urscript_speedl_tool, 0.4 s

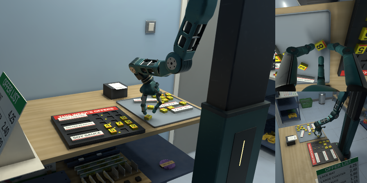R 81 543 1317, -1 100 0, -100 -1 3, 42, tips 0 -29 153, 25 15 153, -26 15 152. Base. Camera 1377, 2 32 95, 100 -5 0

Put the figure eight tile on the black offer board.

speedl(in_tool([0.001, -0.004, 0.025, 0.01, -0.01, 0.00]), a=5)
rq_move(182)
set_thumb([0.000, 0.000, 0.000])
set_index([0.000, 0.000, 0.000])
set_middle([0.000, 0.000, 0.000])
set_base([0.000, 0.000, 0.000])
